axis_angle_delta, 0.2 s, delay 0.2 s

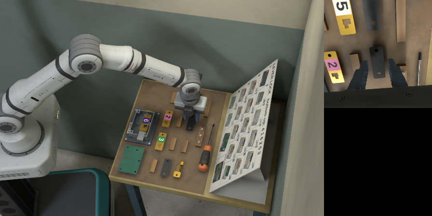R 688 41 37, 0 0 -100, 94 -33 0, 35. Base. Camera 645 -918 1544, -4 56 -83, 100 -6 -8

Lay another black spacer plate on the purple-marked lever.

position: 0.0 0.1 -1.9; rotation: 0.00 0.06 1.00 0.9
base: 0.0 0.0 0.0
